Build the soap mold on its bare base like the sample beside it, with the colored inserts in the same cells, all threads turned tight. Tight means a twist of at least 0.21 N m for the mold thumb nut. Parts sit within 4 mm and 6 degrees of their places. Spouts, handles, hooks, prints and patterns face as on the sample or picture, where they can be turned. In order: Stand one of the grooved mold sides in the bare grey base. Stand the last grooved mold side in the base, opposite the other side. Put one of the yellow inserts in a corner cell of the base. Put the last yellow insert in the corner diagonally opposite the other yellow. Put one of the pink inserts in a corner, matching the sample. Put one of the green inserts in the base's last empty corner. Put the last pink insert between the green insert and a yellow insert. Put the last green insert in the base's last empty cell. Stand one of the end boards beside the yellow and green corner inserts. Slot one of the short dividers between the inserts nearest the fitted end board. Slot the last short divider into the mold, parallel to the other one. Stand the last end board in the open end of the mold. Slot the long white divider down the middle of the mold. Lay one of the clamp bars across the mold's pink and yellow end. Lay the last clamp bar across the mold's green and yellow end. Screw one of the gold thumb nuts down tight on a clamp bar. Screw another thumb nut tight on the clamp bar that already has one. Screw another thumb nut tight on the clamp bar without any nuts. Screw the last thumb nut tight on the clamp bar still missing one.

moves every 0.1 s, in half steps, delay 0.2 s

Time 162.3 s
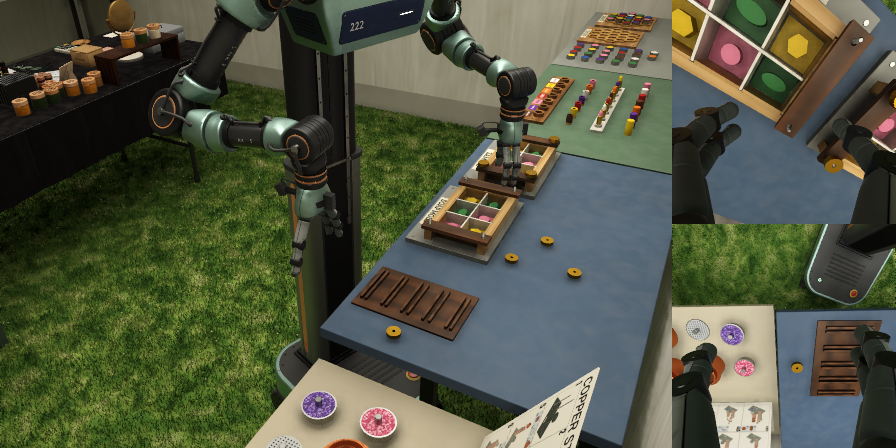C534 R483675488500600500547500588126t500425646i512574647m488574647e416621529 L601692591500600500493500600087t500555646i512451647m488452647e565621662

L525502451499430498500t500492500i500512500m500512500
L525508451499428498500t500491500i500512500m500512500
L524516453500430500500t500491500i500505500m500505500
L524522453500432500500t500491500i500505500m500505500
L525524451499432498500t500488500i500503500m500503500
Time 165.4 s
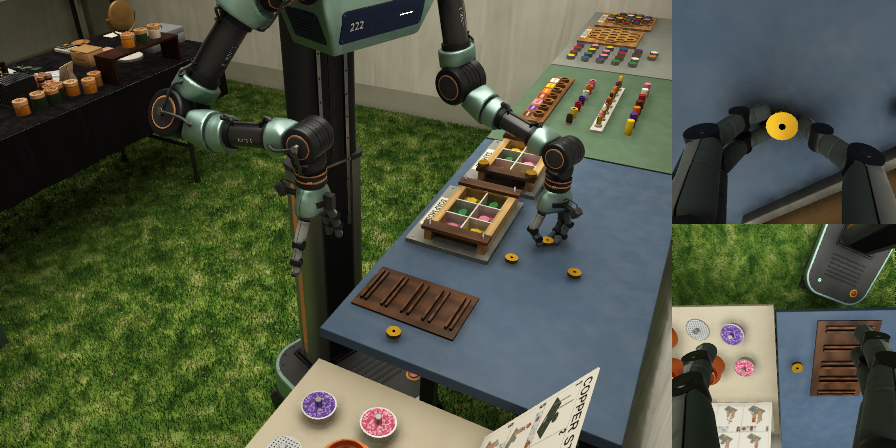C534 R483675488500600500547500588126t500425646i512574647m488574647e416621530 L620719553500600501407500463022t500520645i512480647m488481646e570637610

L497474508498494501500t500483493m500513495
L493446529498474501500i500513496
L488420555500452500500t500484494i500512496m500513496
L481408578500432500500t500483493i500514495m500514495
L478406592500418500500t500481491i500515494m500516494
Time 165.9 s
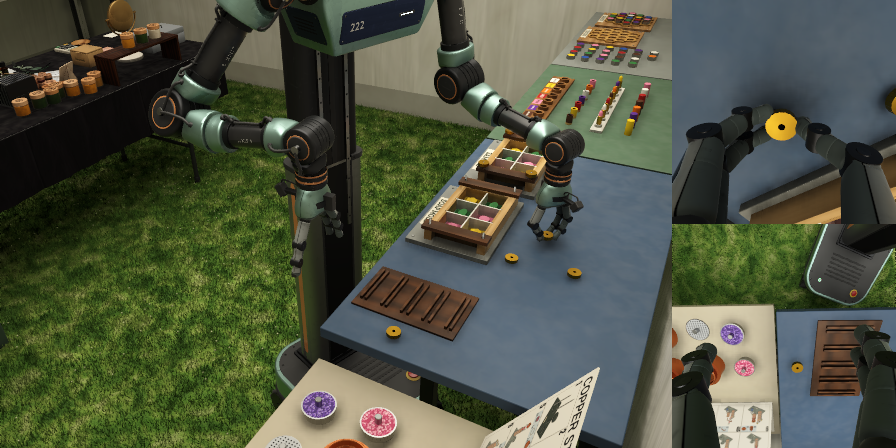C534 R483675487500600501547499588126t500425646i512574647m488574647e416621530 L620713555500600500410500456019t500518645i512482646m488482646e569638614

L476424597500412500500t500481492m500515494
L477448594501412502500t500482493i500514495m500515495
L475470595501412502500
L477486594501412502500
L481496578501426502500
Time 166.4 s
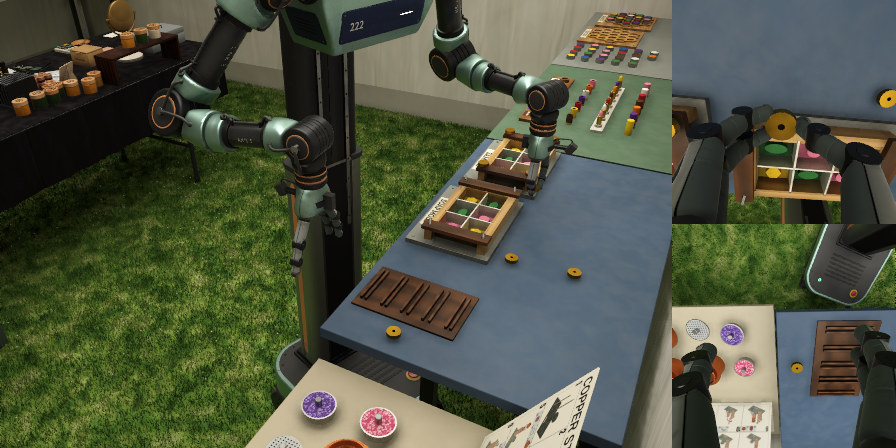C534 R483675488500600500547500588126t500425646i512574647m488574647e416621529 L614693578500600500461500408019t500518645i512482646m488482646e570631644

L487500551500452500500t500483493i500513495m500514495
L491500525500476500500t500484493
Li500512496m500513496
Lt500485494
hold
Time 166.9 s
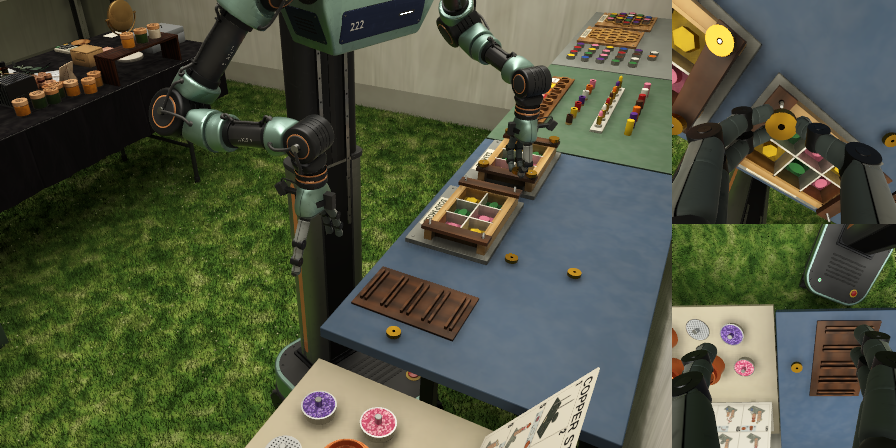C534 R483675488500600500547500588126t500425646i512574647m488574647e416621529 L609692594500600500513500401019t500518645i512482646m488482646e576616665

Lm500513495
L501504502500492500500
L501512502500476500500t500486494
L498524501500474500500
L498534501
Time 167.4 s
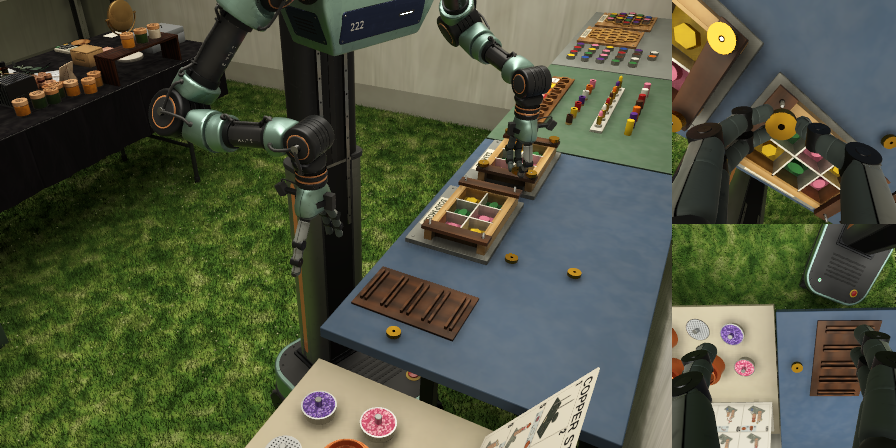C534 R483675488500600500547500588126t500425646i512574647m488574647e416621529 L610692594500600500516500401019t500518645i512482646m488482646e576617664

L500534500
L500530500
L498524501
L498518501
L500516500
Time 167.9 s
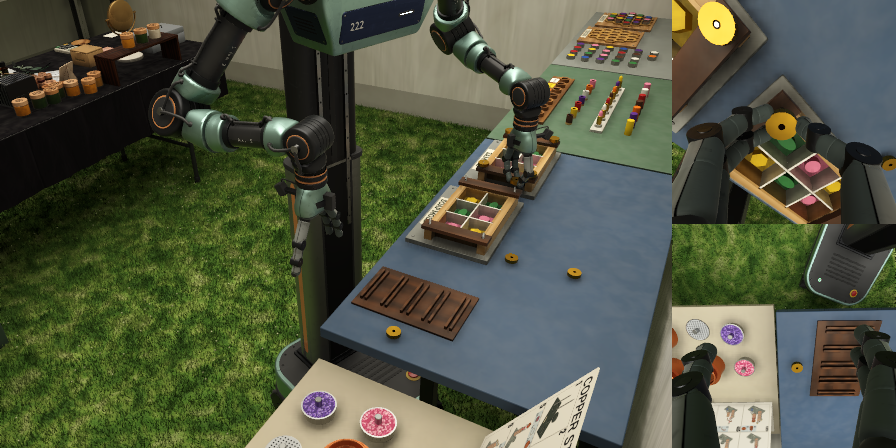C534 R483675488500600500547500588126t500425646i512574647m488574647e416621529 L610700594500600500527500404019t500518645i512482646m488482646e571621661

L501512502
L498508501
hold
L500500500500498500500
Lt500484494
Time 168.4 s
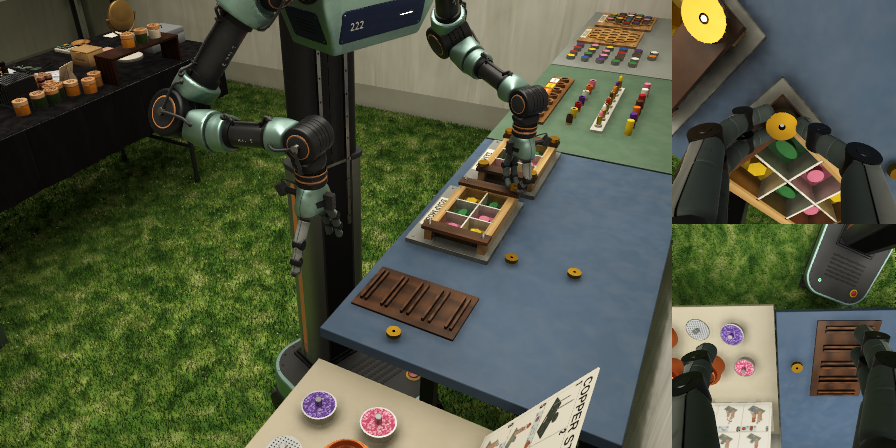C534 R483675488500600500547500588126t500425646i512574647m488574647e416621529 L609704594500600500527500404019t500518645i512482646m488482646e569623659

hold
L498500501500526500500t500486494i500510496m500511496
L498500501500570500500t500487495i500509497m500510497
L498500501500604500500t500489496i500508497m500509497
L498500501500616500500
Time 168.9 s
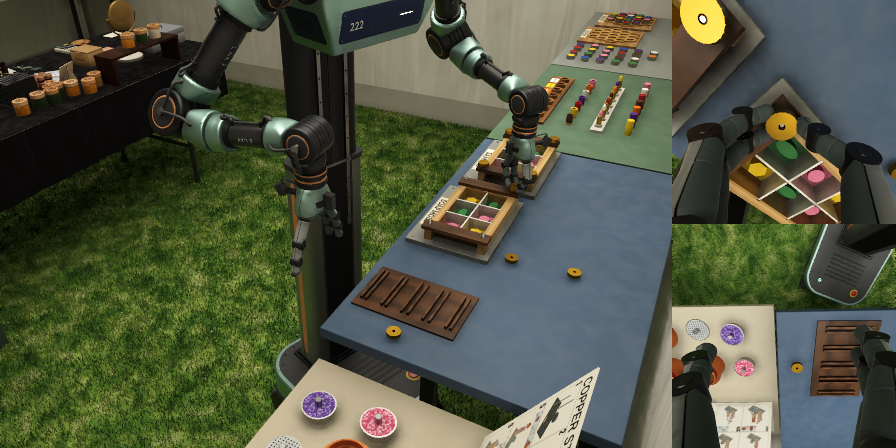C534 R483675488500600500547500588126t500425646i512574647m488574647e416621530 L609704594500600500522500402019t500518645i512482646m488482646e569623659

L498500501500618500500i500508498
L498500501500618500500m500509497
L498500501498616501500
L499500503498620501500t500490496
L499500503500618500500m500509497
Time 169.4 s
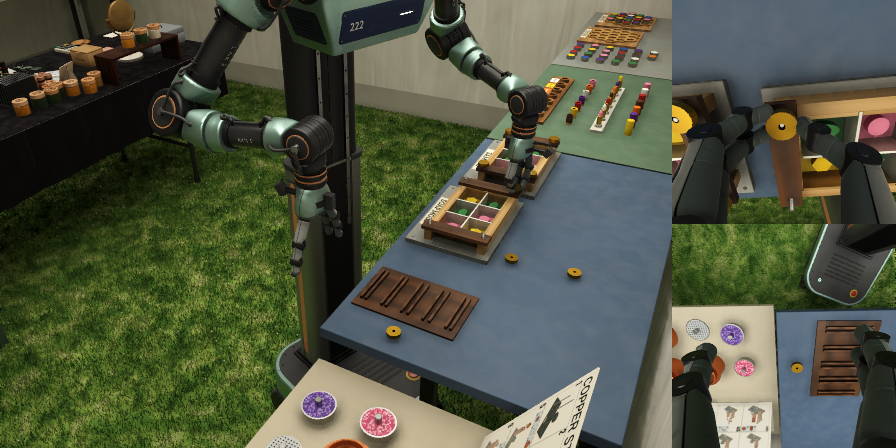C534 R483675488500600500547500588126t500425646i512574647m488574647e416621529 L609704594500600501423500437019t500518645i512482646m488482646e568623659

L499500503500616500500
L499500503500616500500
L499500503500618500500
L499500503500616500500
L499502503500616500500
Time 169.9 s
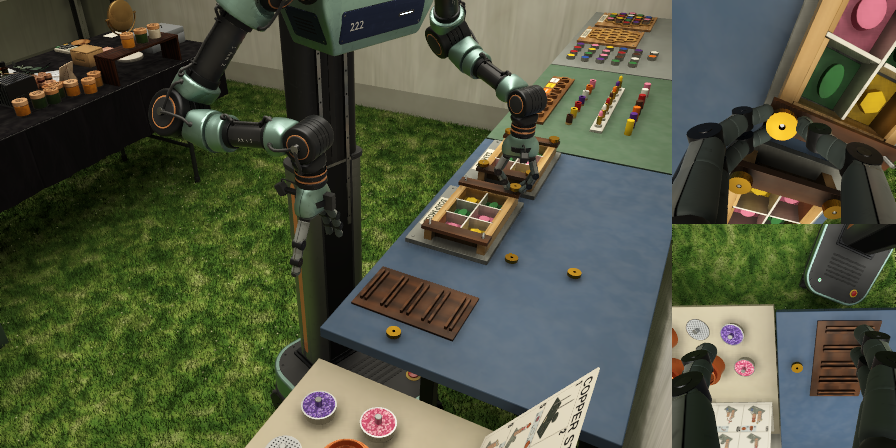C534 R483675488500600500547500588126t500425646i512574647m488574647e416621529 L609704595500600500407500537020t500519645i512482646m488482646e568623659

L501502502500620500500
L501500502500618500500
L501500502500618500500
L501500502500618500500
L501500502502616499500
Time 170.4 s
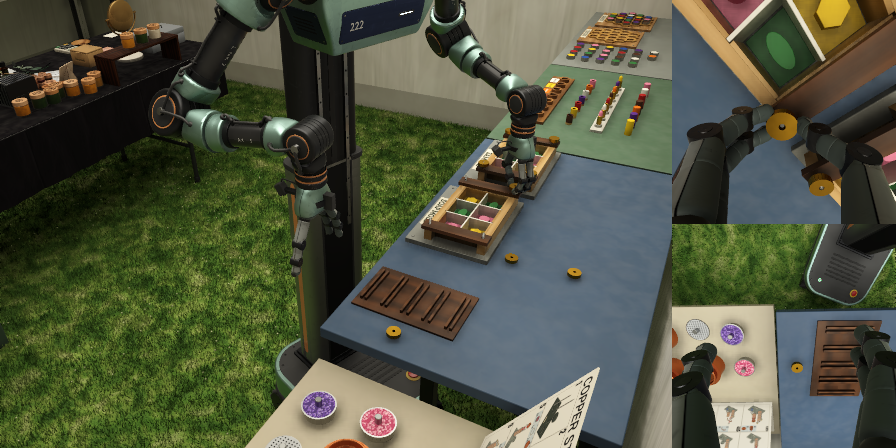C534 R483675488500600500547500588126t500425646i512574647m488574647e416621529 L609704595500600500477500597020t500519645i512482646m488482646e569622660

L501502502502616499500
L502500499500618500500
L502500499501618502500
L502502499500616500500
L500502500500618500500
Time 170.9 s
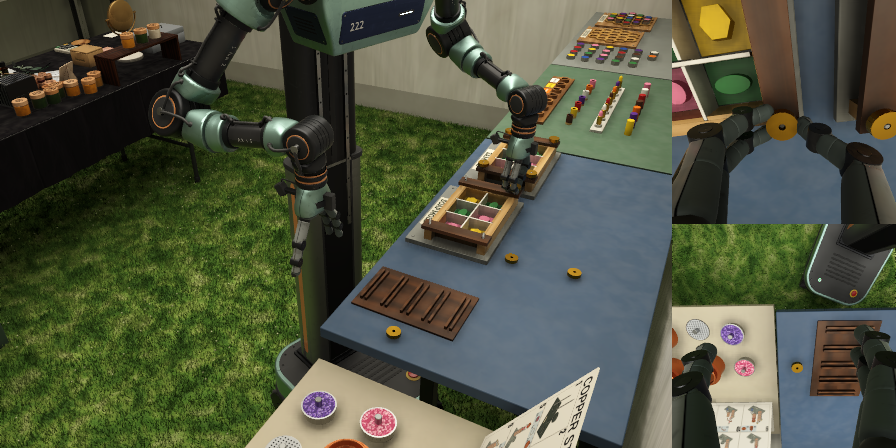C534 R483675488500600500547500588126t500425646i512574647m488574647e416621529 L609704595500600500574500568020t500519645i512482646m488482646e569622660

L500500500500618500500
L500502500500616500500t500493498i500505499m500505499
L499502498500616500500t500499500i500501500m500501500
L499500498499604498500t500501500i500499500m500499500
L500500500499560498500t500502500i500497500m500497500
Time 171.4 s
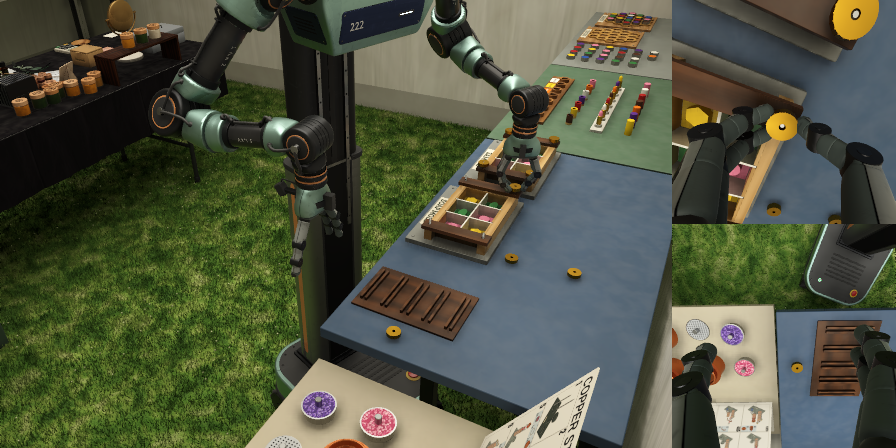C534 R483675488500600500547500588126t500425646i512574647m488574647e416621529 L610704595500600500595500470020t500519645i512482646m488482646e569623659

L500502500500524500500t500503500i500496500m500496500
Lt500503500
Lm500497500
L501498502500484500500i500498500
L501498502500442500500t500501500
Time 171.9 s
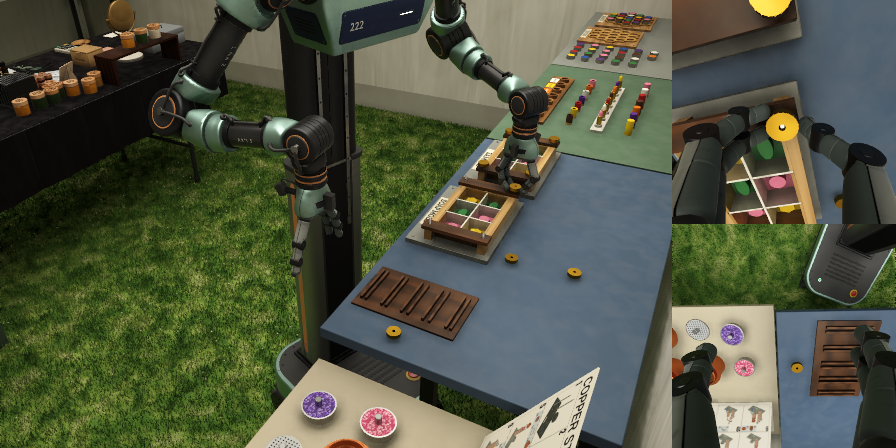C534 R483675488500600500547500588126t500425646i512574647m488574647e416621529 L610705594500600500569500428027t500522645i512478647m488478646e569623658

L499498503500404500500t500501500
L499498503500386500500t500501500
L499498503500384500500t500501500
L501500502500384500500
L499500503500384500500
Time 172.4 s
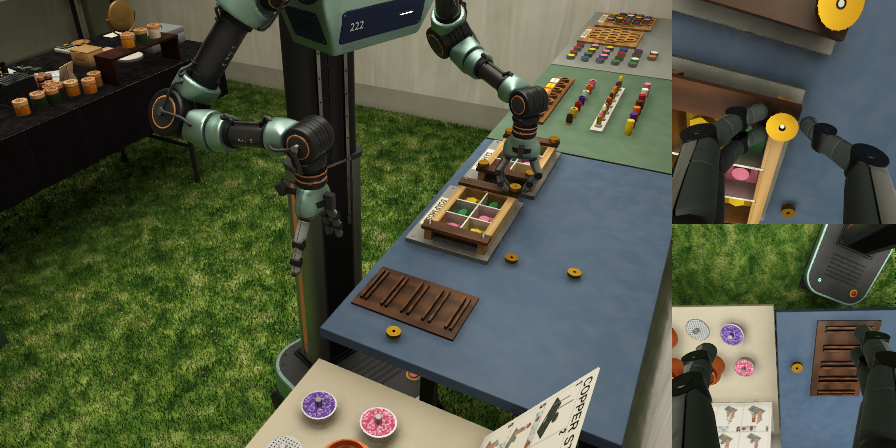C534 R483675488500600500547500588126t500425646i512574647m488574647e416621529 L610705595500600500599500489031t500524645i512477647m488476646e569623659

L498498501500384500500
L498498501500382500500
L498500501500382500500
L497500503500384500500
L496498502500384500500
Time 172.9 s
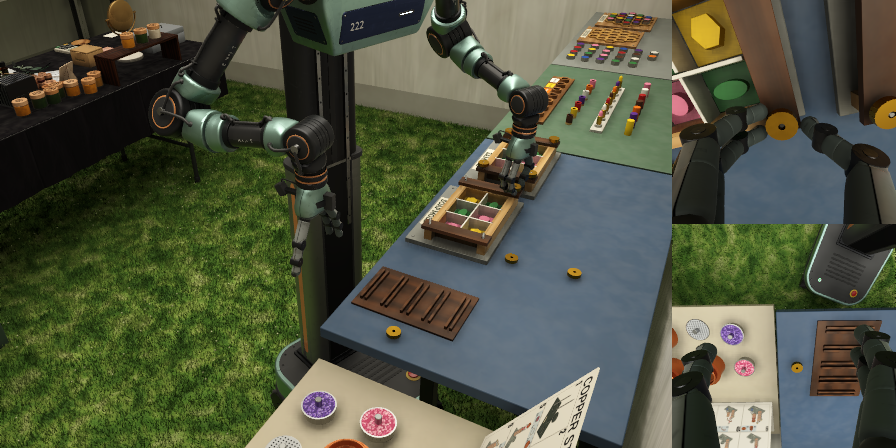C534 R483675488500600500547500588126t500425646i512574647m488574647e416621529 L610705595500600500567500574031t500525645i512477647m488476646e569623659

L498498501500384500500
L498500501500384500500
L498500501500384500500
L497498499500384500500
L497498499500384500500
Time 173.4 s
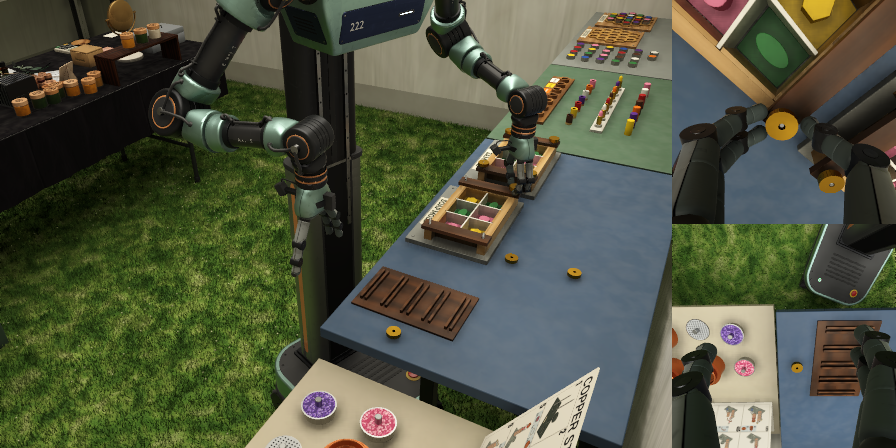C534 R483675488500600500547500588126t500425646i512574647m488574647e416621529 L609705595500600500469500595031t500525645i512477647m488476646e569622659

L499498498500380500500
L499498498500384500500
L499500498500384500500
L500500500500384500500
L500498500500382500500
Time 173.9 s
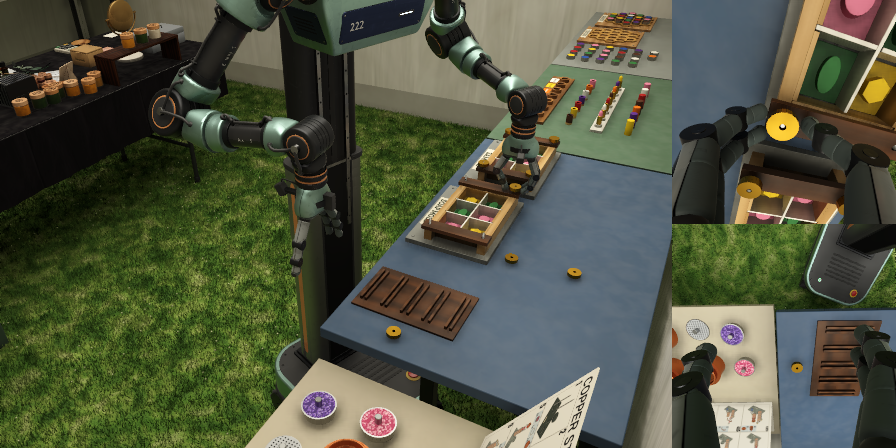C534 R483675488500600500547500588126t500425646i512574647m488574647e416621529 L609705595500600500402500520031t500525645i512477647m488476646e568623659

L500498500500382500500
L500498500500384500500
L500500500500384500500
L500500500500384500500t500496500i500505500m500504500
L500500500500386500500t500495500
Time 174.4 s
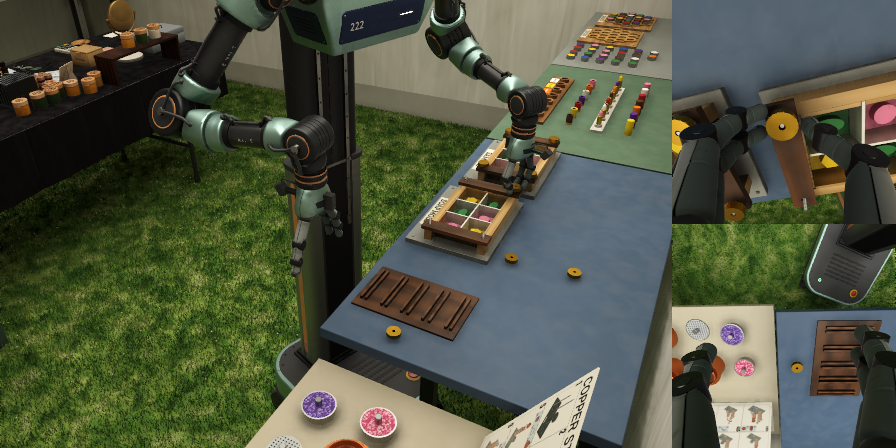C534 R483675488500600500547500588126t500425646i512574647m488574647e416621529 L609705594500600500435500424031t500525645i512477647m488476646e568623659

L502498499500390500500t500495500i500505500m500504500
L502498499500422500500t500498500i500501500m500501500
Lt500496498i500504498m500503499
L498498501500532500500t500491497i500508497m500507498
L496498502500584500500t500488495i500511496m500509497
